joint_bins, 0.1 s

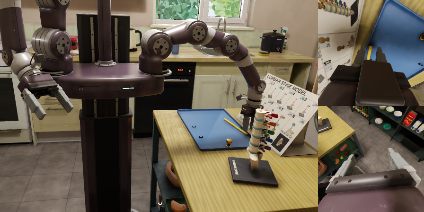R joints 41 -8 51 137 97 52 -10, 298 -164 303, 58 53 -62, 74 -65 13, 94. L joints 96 72 23 46 0 39 -87, 8 690 49, 0 0 -100, 15 -99 0, 34. Torso joints 840. Base. Camera 1101 -48 627, -90 23 -36, 22 97 4

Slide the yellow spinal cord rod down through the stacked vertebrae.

128 128 128 128 128 128 128 255 128 135 126 123 128 129 127 93 128 128 128 128
